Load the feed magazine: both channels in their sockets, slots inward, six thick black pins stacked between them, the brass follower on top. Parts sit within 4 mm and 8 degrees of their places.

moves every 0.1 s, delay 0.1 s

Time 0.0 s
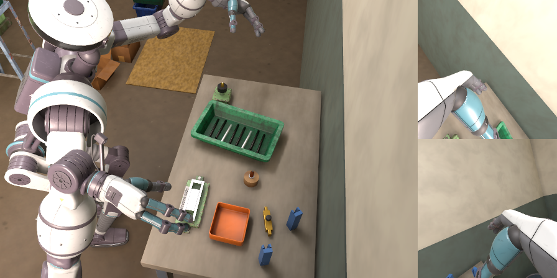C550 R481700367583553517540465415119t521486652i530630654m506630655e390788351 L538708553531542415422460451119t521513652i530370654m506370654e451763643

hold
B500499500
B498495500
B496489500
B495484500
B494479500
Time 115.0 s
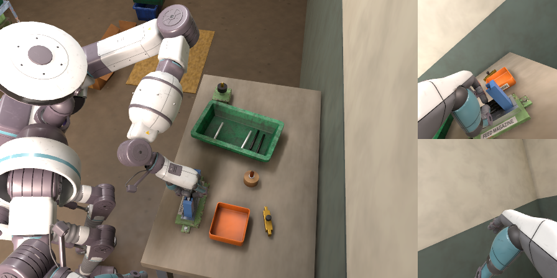C550 R471700310583553517540465415119t521486652i530630654m506630655e381788295 L488767410524597504404523517000t524452633i527426635m509444579e478684519

Lt500499500i500501500
Lt500501500i500499500
hold
Lt500502500i500498500
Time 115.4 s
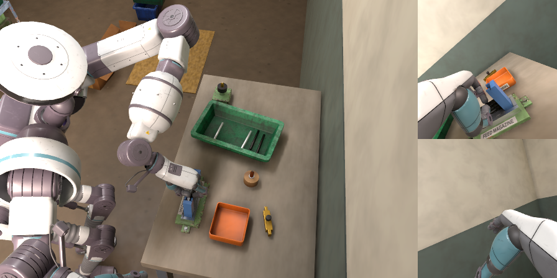C550 R471700310583553517540465415119t521486652i530630654m506630655e381788295 L488767410524597504404523517000t524452633i527426635m509444579e478684519

Lt500506500i499497500m500501506
Lt500506500m500502509
Lt500505500i500500501m500502509
Lm500500507
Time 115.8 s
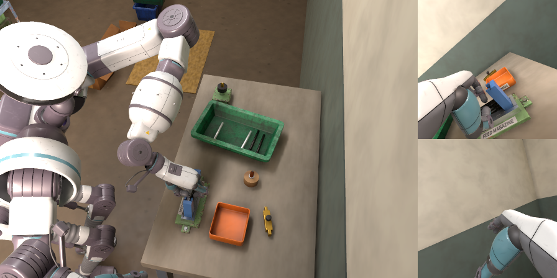C550 R471700310583553517540465415119t521486652i530630654m506630655e381788295 L488767410524597504404523517003t524458633i526423635m509446586e478684519

Lm499499505
L500499500
L500493500m500500502
L501484501
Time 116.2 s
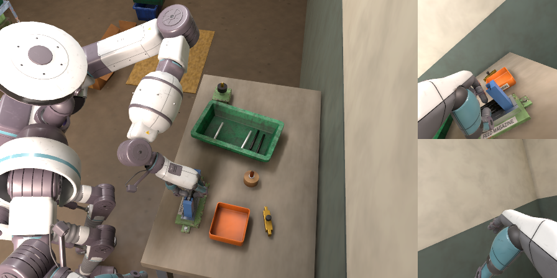C550 R471700310583553517540465415119t521486652i530630654m506630655e381788295 L488767410524597504404523517004t524459633i527424636m508445592e478684519

L502471502e491482507
L504461504500500499500e488477513
L511459513498502497500e485481529
L520466524496503495500e484491545
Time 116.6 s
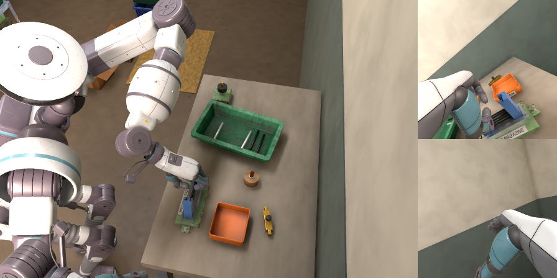C550 R471700310583553517540465415119t521486652i530630654m506630655e381788294 L489756411524597504404524517004t524459633i527424636m509446593e475677522

L529480535494504494500e484505558
L534493540493506492500e483517564
L536500542494506492500e481522565
L535502542495506493500e478525562
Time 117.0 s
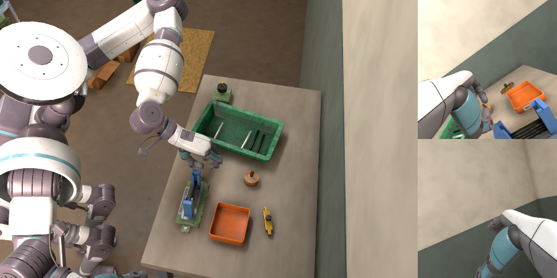C550 R471700310583553517540465415119t521486652i530630654m506630655e381788295 L500746423533594495408533520004t524459633i527424636m509446593e468678545

L535502541496506495500e475523557
L536501541497506497500e473521552
L537501541499506499500e473516544
L537500541500506501500e473510537
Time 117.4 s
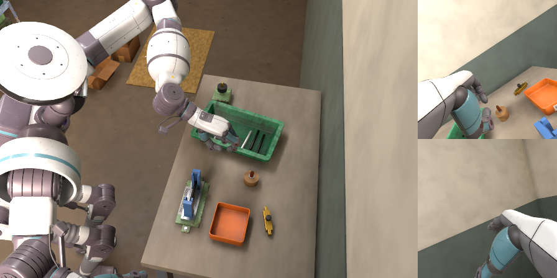C550 R471700310583553517540465415119t521486652i530630654m506630655e381788295 L518746442539591486413541527004t524459633i527424636m509446593e458687569

L537500540501505504500e476504528
L538500539502505506500e480497519
L538502539504506508500
L536507537505506509500
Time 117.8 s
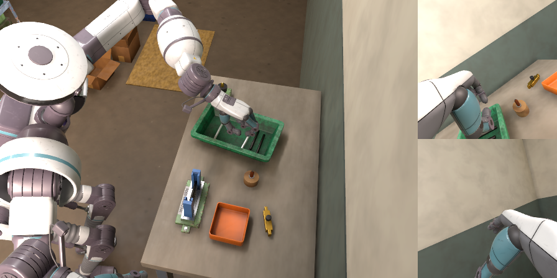C550 R471700310583553517540465415119t521486652i530630654m506630655e381788294 L534747459531594486413535536004t524459633i527424636m509446593e448689581

L531521532504505509500
L524536524504504508500e506506497
L516547516503503506500e510514496
L510548509502501503500e511520497
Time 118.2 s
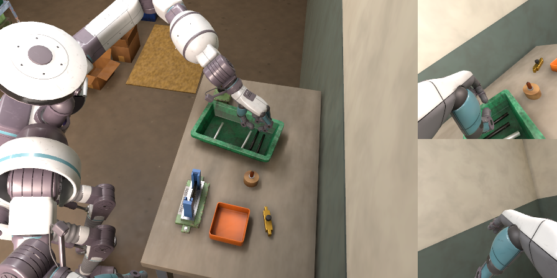C550 R471700310583553517540465415119t521486652i530630654m506630655e381788295 L545755470520598490413522543004t524459633i527424636m509446593e447689582

L505543505501500501500e509521499
L502532503
L500518501
hold
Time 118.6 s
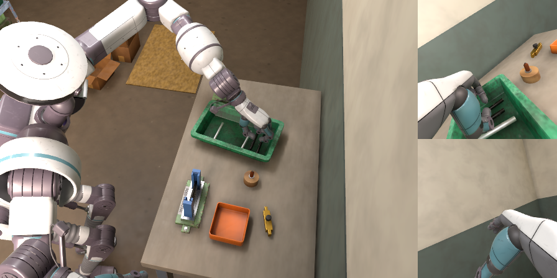C550 R471700310583553517540465415119t521486652i530630654m506630655e381788295 L548774473516598491413519545004t524459633i527424636m509446593e451696582

hold
hold
hold
hold
L500504501
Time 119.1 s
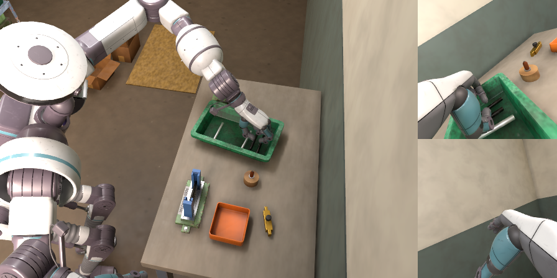C550 R471700310583553517540465415119t521486652i530630654m506630655e381788295 L548774473517598491413519545004t524459633i527424636m509446593e451698582

L500509501
L500511501
L500510500
L499506500
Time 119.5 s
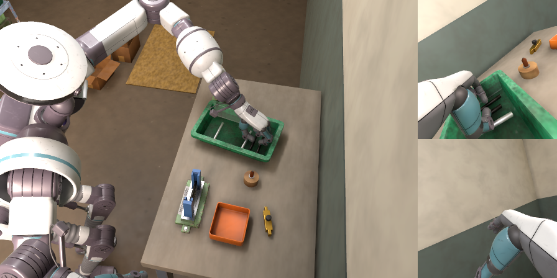C550 R471700310583553517540465415119t521486652i530630654m506630655e381788295 L548777473517598491413519545004t524459633i527424636m509446593e451700582

L497502501
L493501504
L489501506
L486501507t501501502e491499508
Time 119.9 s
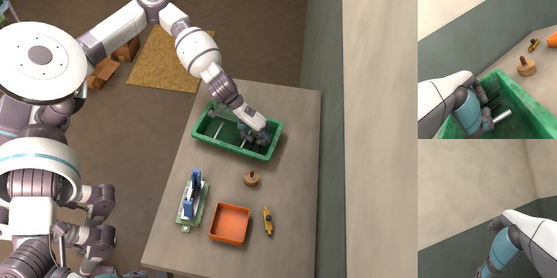C550 R471700310583553517540465415119t521486652i530630654m506630655e381788295 L546778474517598491413519545003t524458632i527424636m509446593e450701583

L485501507e489498510
L484502507t500502502e489500510
L485502507t500503501
L491501505
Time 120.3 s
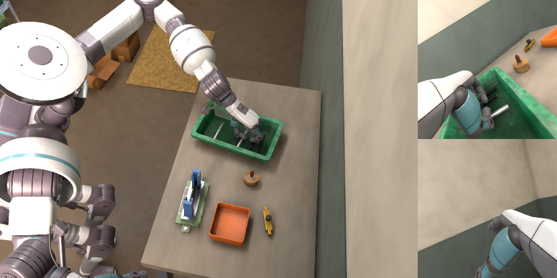C550 R471700310583553517540465415119t521486652i530630654m506630655e381788295 L540778477517598491413519545002t524457633i527424636m509446593e446700587

L497499501
L503495498
L507490496t500502501
L510490495t500501500
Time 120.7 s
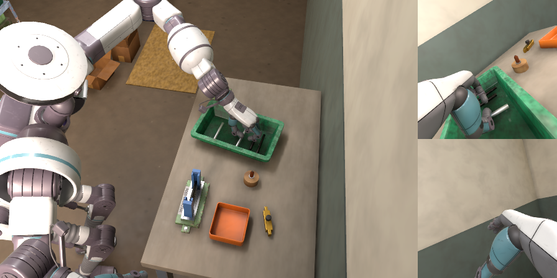C550 R471700310583553517540465415119t521486652i530630654m506630655e381788294 L539777478517598491413519545005t524460634i527424636m509446593e444700589

L511494495t500499500
L508498497t500499499
hold
hold
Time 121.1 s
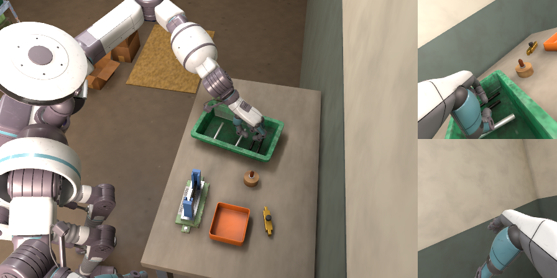C550 R471700310583553517540465415119t521486652i530630654m506630655e381788294 L542774476517598491413519545005t524460633i527424636m509446593e447698586

hold
hold
hold
L499504500
L498508500501499500500
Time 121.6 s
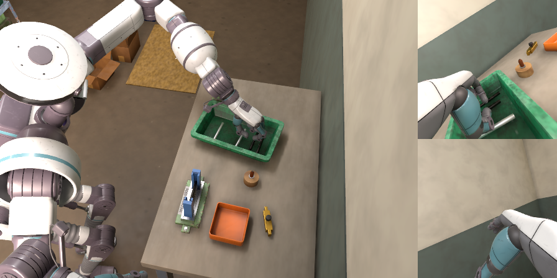C550 R471700310583553517540465415119t521486652i530630654m506630655e381788294 L542774476517598491413519545005t524460633i527424636m509446593e447698586

L498511500
L499510500e501502500
L499506501
L497502502
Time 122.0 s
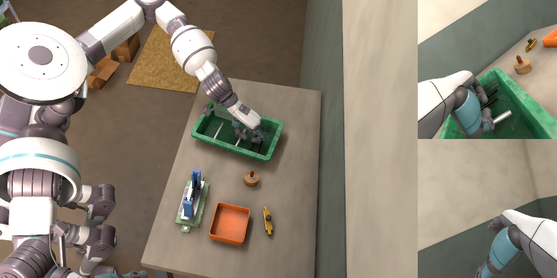C550 R471700310583553517540465415119t521486652i530630654m506630655e381788294 L542778476517598492412519544005t524460633i527424636m509446593e447700586

L492501504t500500501
L487501507
L484501508
L484501508
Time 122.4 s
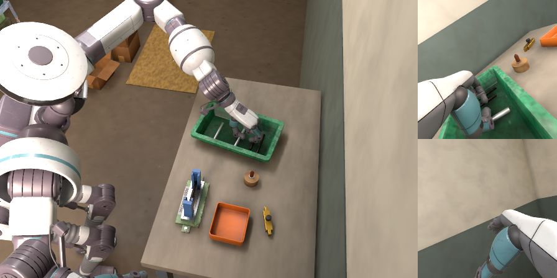C550 R471700310583553517540465415119t521486652i530630654m506630655e381788294 L539778478517598492412518544003t524458633i527424636m509446593e445700588

L490501505
L498499502t500502501
L510494498500499500500
L521489494500497500500t500502501e511491489
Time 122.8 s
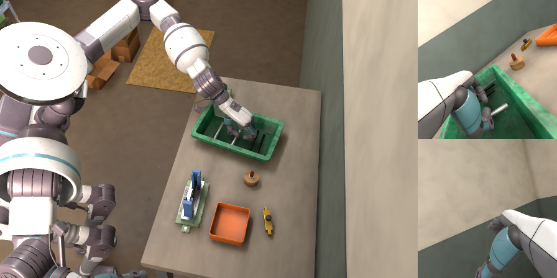C550 R471700310583553517540465415119t521486652i530630654m506630655e381788294 L534778480517598492412519544003t524458633i527424636m509446593e442701591

L527490492500496500500e516491484
L527494492500496500500t500500499e517495483
L518499495500497500500t500499500e511500490
Lt500499500e504499496
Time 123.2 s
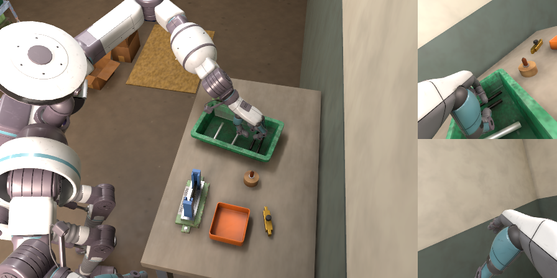C550 R471700310583553517540465415119t521486652i530630654m506630655e381788295 L544774477517598493410518540005t524460634i527424636m509446593e448698585

hold
hold
hold
hold
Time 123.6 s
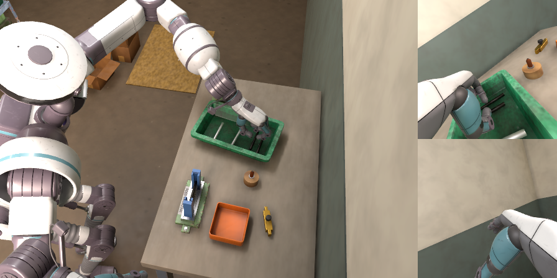C550 R471700310583553517540465415119t521486652i530630654m506630655e381788295 L546774477517598493410519539004t524459634i527424636m509446593e449698584

hold
hold
L499504501
L498509501499501499500
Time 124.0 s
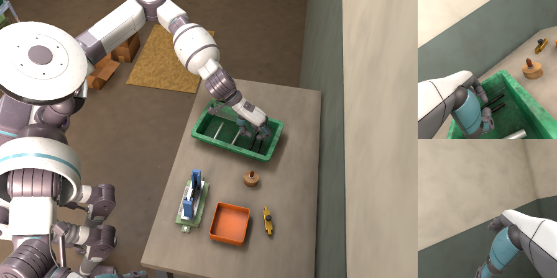C550 R471700310583553517540465415119t521486652i530630654m506630655e381788295 L546774477517598493410519539004t524459634i527424636m509446593e449698584

L499513501
L500514501
L500512500
L500508500
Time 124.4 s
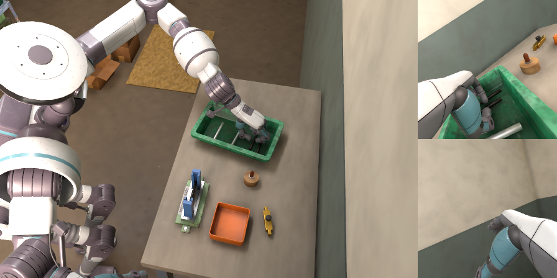C550 R471700310583553517540465415119t521486652i530630654m506630655e381788295 L546779477518598492410520539004t524459634i527424636m509446593e449702585

L500505500
hold
Lt500502501
hold
Lt500500501i500502500
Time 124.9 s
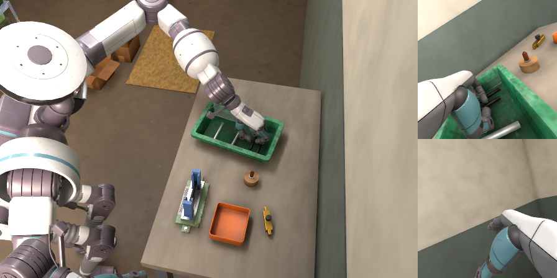C550 R471700310583553517540465415119t521486652i530630654m506630655e381788295 L545780477518598492410520539003t524458633i527424636m509446593e449703585

L501504500501500501500t500496501i500505500
L501504500501500502500i500505500
L501504500501500503500i501506500
L501503500501500503500t500498501i501505500
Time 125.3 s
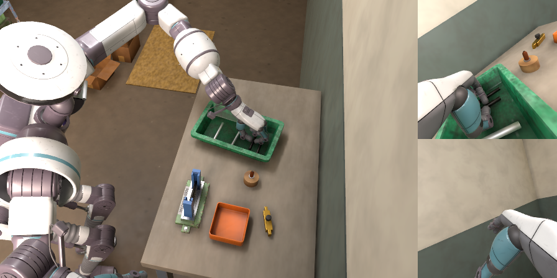C550 R471700310583553517540465415119t521486652i530630654m506630655e381788295 L545781477516598493410517540000t524455633i527429636m509446593e450702584

L501504500501500503500t500501500i500501499
L500505500502500503500t500499498i500502498m500500498e504493494
L500505500t500498498m500501496
L500504500t501497499i501503499
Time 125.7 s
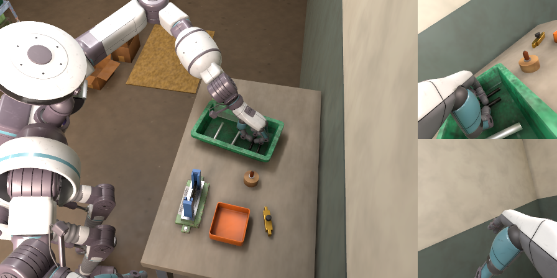C550 R471700310583553517540465415119t521486652i530630654m506630655e380788295 L546780477513599495409514540000t524455633i527430635m509446592e451700583

L499500500i501504499m500500496
L499494500t501496499m500500496
L499481500500500501500t501496498i501505498m500500496
L499466499t501495498m500500496e494480499
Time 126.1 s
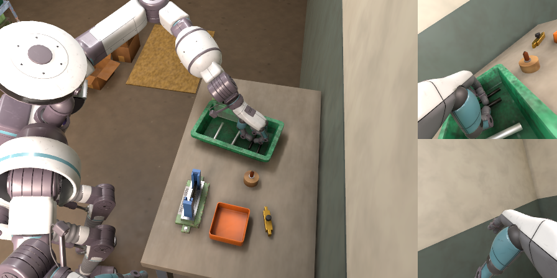C550 R471700310583553517540465415119t521486652i530630654m506630655e380788295 L545779477512599495409513540000t524455633i528431636m509446586e451699582

L496453496m500500496e491473499
L493447492500500498500m500500496e490473499
L487448485498498495500e489477501
L479456477496497492500m500499498e490484503
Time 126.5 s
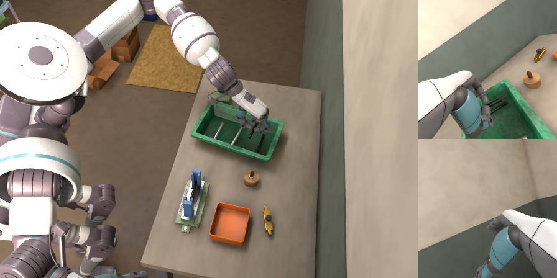C550 R471700310583553517540465415119t521486652i530630654m506630655e381788294 L543759474514599494409515539000t524455633i528431636m509446581e447689582

L471471469495496489500e496494501
L465483461495495488500m500498498e505502496
L463494457495495489500e514507489
L463499455496495492500e521504481
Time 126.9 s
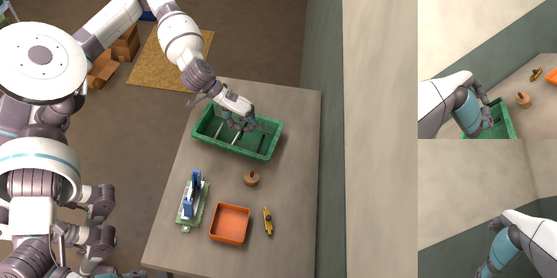C550 R471700310583553517540465415119t521486652i530630654m506630655e381788295 L531747460530595488411532532000t524455633i528431636m509444579e446686582

L463501455497495495500e525498473
L463501455498495498500e527491465
L464500455499495502500e528487456
L465499455501494505500e528482449
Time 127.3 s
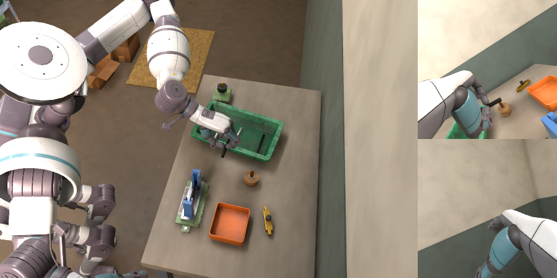C550 R471700310583553517540465415119t521486652i530630654m506630655e381788294 L515748442537592487411539523000t524455633i528431636m509444579e455685571

L465499455502494508500e525478445
L465500455503495509500e522478443
L465500455503496509500e519481441
L467501457502497507500e518490446
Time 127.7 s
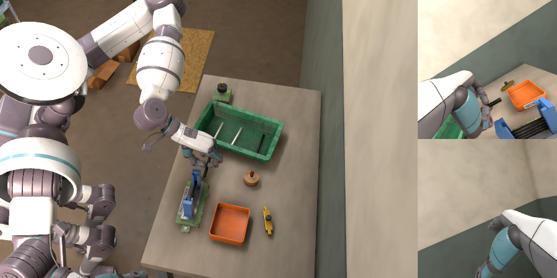C550 R471700310583553517539465415119t521486652i530630654m506630655e381788294 L501748425529595491406530517000t524455633i528431636m509444579e466677549

L473507466502498505500e520510457
L481511476e519521470
L490509488
hold
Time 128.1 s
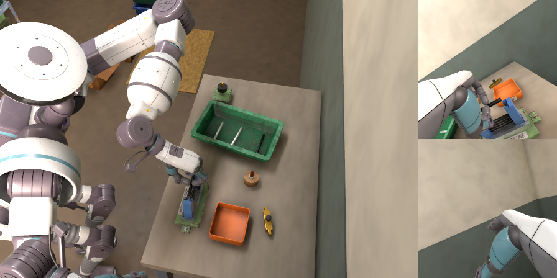C550 R471700310583553517540465415119t521486652i530630654m506630655e381788294 L488751410522597495404522515000t524455633i528431636m509444579e474679530

hold
hold
hold
hold
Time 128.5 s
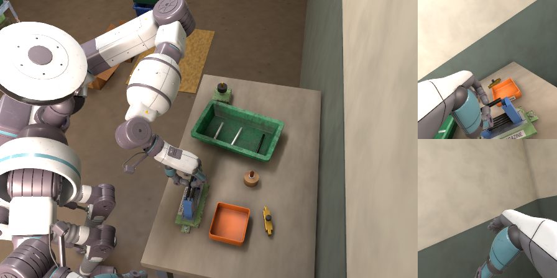C550 R471700310583553517540465415119t521486652i530630654m506630655e381788294 L488751410522597495404523515000t524455633i528431636m509444579e474680528

hold
L501505500500501500500t501494497i500504498
L502510500501501500500
L502513500501501500500
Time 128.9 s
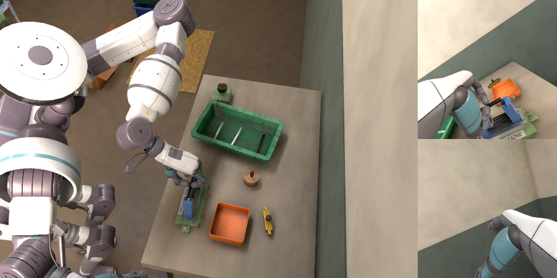C550 R471700310583553517540465415119t521486652i530630654m506630655e381788294 L488752410522597494404522515000t524455633i528431636m509444579e475681528

L501513499501501499500
L500518499e504507495
L500522500e505511495
L500520500e505511497
